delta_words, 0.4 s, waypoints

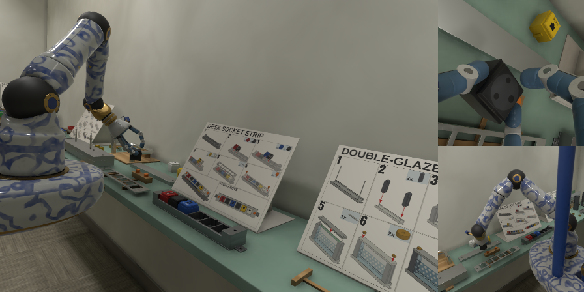R -325 218 1166, 68 70 21, 59 -35 -73, 39, tips 0 -32 146, 16 9 143, -26 18 146. Base. Camera 338, 2 15 99, 99 -10 0

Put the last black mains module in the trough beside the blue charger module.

R right 60 up 20 near 50 tipnear 2 ccw 17 tipleft 3 close 14t500508498i500500500m508488496 B500500500
